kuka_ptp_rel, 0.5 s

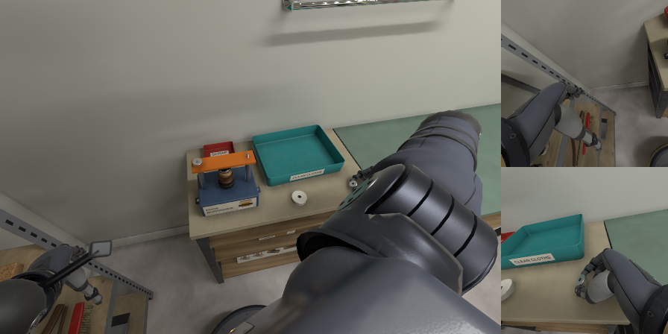R joints 13 80 -123 56 90 76 88, 182 -663 24, 53 52 -67, 70 -71 0, 13, tips 15 27 125, 15 64 125, 7 45 63, -10 42 56, -22 42 51. L joints 32 33 -49 137 18 -106 60, 420 120 201, 0 0 -100, -100 0 0, 96, tips 15 12 123, 21 -106 124, 4 -106 125, -13 -107 122, -28 -104 102. Torso joints 780. Base. Head -43 50. Camera 107 -53 686, 47 -44 -77, -68 -73 0

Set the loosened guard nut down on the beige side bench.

R: PTP_REL {A1 -1.17, A2 -1.77, A3 0.05, A4 -2.32, A5 1.10, A6 0.44, A7 0.74}
R: GRIP(0.0)
